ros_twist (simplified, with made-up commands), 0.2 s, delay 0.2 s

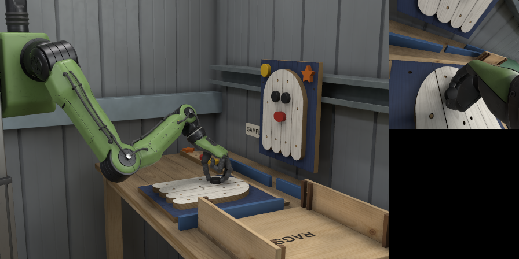R 486 -405 52, 0 0 -100, 50 -87 0, 29, tips 15 23 124, 24 66 125, 6 68 125, -10 42 57. Base. Camera -588 -1372 486, 70 69 -19, 70 -71 0

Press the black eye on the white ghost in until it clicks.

twist: {linear: {x: -0.002, y: 0.002, z: 0.069}, angular: {x: -0.01, y: 0.00, z: -0.09}}
gripper: {position: 0.042}
thumb: {thumb_x: -0.001, thumb_y: -0.018, thumb_z: 0.000}
index: {index_x: 0.004, index_y: 0.033, index_z: 0.000}
middle: {middle_x: 0.000, middle_y: 0.022, middle_z: 0.000}
ring: {ring_x: 0.000, ring_y: -0.004, ring_z: 0.020}
cmd_vel: {linear: {x: 0.000, y: 0.000}, angular: {z: 0.00}}
